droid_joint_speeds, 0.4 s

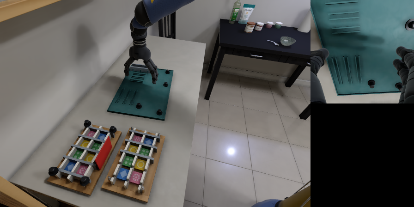R joints 22 121 -93 72 -28 45 -41, 28 -1148 88, 1 1 -100, -33 95 1, 143, tips 0 -83 176, 15 82 178, -15 82 178. Torso joints 623. Base. Camera 598 -643 623, -58 -41 -70, -60 80 3

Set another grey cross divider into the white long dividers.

[0.16, -0.26, -0.45, -0.67, 0.20, 0.42, -0.16, 0.06, 0.000, 0.000, 0.000, 0.000, 0.000, 0.000, 0.000, 0.000, 0.000, 0.000, 0.000, 0.000, 0.000]
